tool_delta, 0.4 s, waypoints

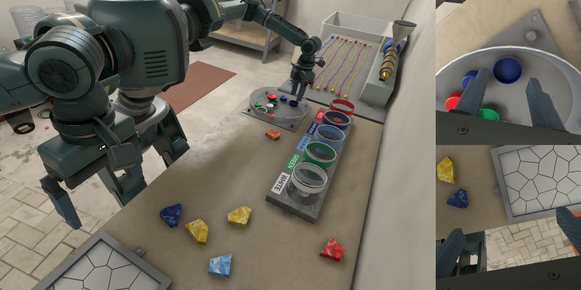R -148 329 266, 0 100 0, -52 0 -85, 110. L 373 529 995, -1 100 -1, 20 -1 -98, 46. Base. Camera 585, 5 64 77, 100 -7 0

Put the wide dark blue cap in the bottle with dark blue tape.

L500498534500501493500 B500500500
